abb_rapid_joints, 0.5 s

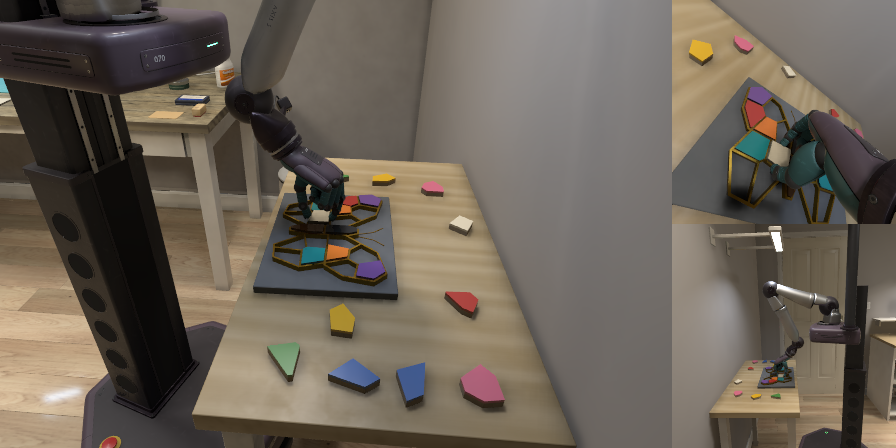R joints -24 74 -4 132 4 -62 9, 342 102 38, 0 0 -100, 97 22 0, 20, tips 14 21 124, 15 67 126, 6 45 63, -10 42 56, -22 42 51. Torso joints 847. Base. Camera 614 -515 444, -31 78 -54, 93 38 2
MoveAbsJ [-24.2,73.6,-3.6,132.2,3.7,-62.0,8.6], vmax, fine, tool0;
g_MoveTo 19.8;
Set_thumb [14.3,21.1,124.4];
Set_index [14.8,66.8,125.8];
Set_middle [6.3,45.0,62.9];
Set_ring [-9.8,42.2,56.0];
Set_little [-22.0,41.7,51.3];
Set_torso [846.6];
Set_base [0.0,0.0,0.0];

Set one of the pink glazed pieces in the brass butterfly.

MoveAbsJ [-25.3,67.6,-3.8,133.5,2.2,-57.5,7.2], vmax, fine, tool0;
g_MoveTo 42.8;
Set_thumb [14.7,7.4,124.5];
Set_index [14.8,87.1,125.7];
Set_middle [6.3,43.3,71.8];
Set_ring [-9.8,40.4,62.1];
Set_little [-22.0,41.1,54.9];
